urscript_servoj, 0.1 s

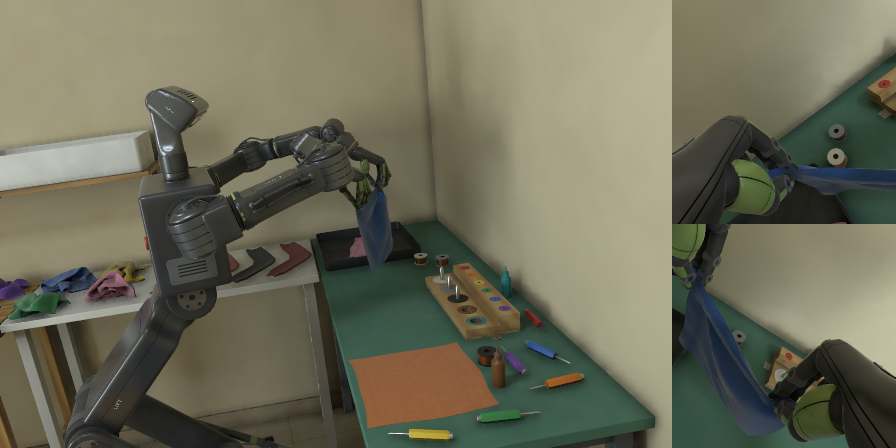R joints 104 -1 -88 89 -118 99 -79, 489 93 256, 9 2 -100, 97 -24 8, 0, tips 13 45 121, 22 52 126, 3 57 124, -12 49 122, -27 50 109. L joints 98 50 -85 86 -98 62 -155, 607 237 254, 4 -8 -100, -97 25 -6, 0, tips 14 -47 121, 22 -57 127, 5 -61 123, -13 -54 122, -28 -56 109. Torso joints 352. Base. Camera 30 -1383 663, 25 93 -29, 95 -29 -12
servoj([1.8148, -0.0139, -1.5350, 1.5562, -2.0524, 1.7279, -1.3773]) # right
rq_move(255) # right
set_thumb([0.013, 0.045, 0.121]) # right
set_index([0.022, 0.052, 0.126]) # right
set_middle([0.003, 0.057, 0.124]) # right
set_ring([-0.012, 0.049, 0.122]) # right
set_little([-0.027, 0.050, 0.109]) # right
servoj([1.7119, 0.8690, -1.4858, 1.4983, -1.7148, 1.0902, -2.6977]) # left
rq_move(255) # left
set_thumb([0.014, -0.047, 0.121]) # left
set_index([0.022, -0.057, 0.127]) # left
set_middle([0.005, -0.061, 0.123]) # left
set_ring([-0.013, -0.054, 0.122]) # left
set_little([-0.028, -0.056, 0.109]) # left
set_torso([0.352])
set_base([0.000, 0.000, 0.0000])

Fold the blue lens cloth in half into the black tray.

servoj([1.8151, -0.0086, -1.5333, 1.5639, -2.0495, 1.7279, -1.3812]) # right
set_thumb([0.020, 0.077, 0.102]) # right
set_index([0.018, 0.026, 0.112]) # right
set_middle([0.005, 0.050, 0.121]) # right
set_ring([-0.012, 0.048, 0.122]) # right
servoj([1.7128, 0.8709, -1.4862, 1.5024, -1.7183, 1.0916, -2.6916]) # left
set_thumb([0.020, -0.077, 0.102]) # left
set_index([0.019, -0.030, 0.114]) # left
set_middle([0.004, -0.056, 0.121]) # left
set_base([0.024, 0.000, 0.1143])
